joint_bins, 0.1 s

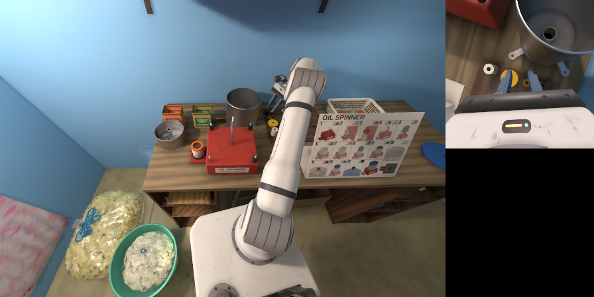R joints 34 57 55 19 89 40, 625 -300 114, -11 46 -88, 98 21 -1, 32. Torso joints 505. Base. Camera -4 132 689, 59 -15 -80, -24 -97 0

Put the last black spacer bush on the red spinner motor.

128 143 102 132 134 143 75 128 128 128 128
